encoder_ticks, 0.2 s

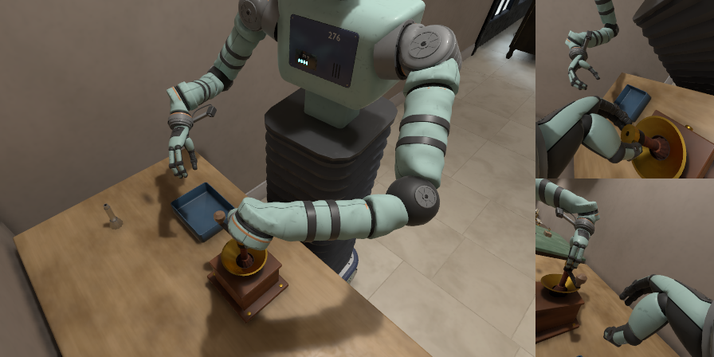R joints 3 34 -13 123 66 -57 25, 411 -147 1062, 19 50 -85, 85 35 39, 46, tips 13 10 104, 20 69 105, 5 69 105. L joints 51 34 -45 79 121 -96 -38, 455 91 1032, 0 0 -100, 31 95 0, 29, tips 13 -18 104, 20 -60 105, 5 -60 105. Torso joints 412. Base. Camera 729 417 1653, -52 -47 -72, -66 75 -1
2084,2437,1897,3444,2797,1394,2330,46,13,10,104,20,69,105,5,69,105,2627,2435,1534,2945,3429,952,1614,29,13,-18,104,20,-60,105,5,-60,105,412,0,0,2048

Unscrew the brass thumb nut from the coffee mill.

2083,2438,1897,3445,2798,1395,2329,47,13,10,104,20,69,105,5,69,105,2717,2363,1482,2781,3598,721,1418,24,13,-21,104,20,-56,105,5,-57,105,412,0,0,2048
